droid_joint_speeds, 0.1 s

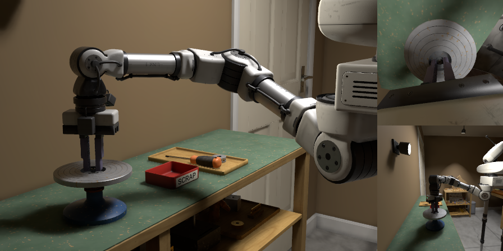R joints 24 111 -86 91 -69 93 125, 726 215 114, 0 1 -100, -84 -54 -1, 16. Torso joints 572. Base. Camera -30 855 405, 60 -78 -21, -79 -61 -1

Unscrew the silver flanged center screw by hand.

[-0.01, 0.24, -0.25, 0.00, 0.21, -0.21, 2.03, 0.93, 0.000, 0.000, 0.000, 0.00]
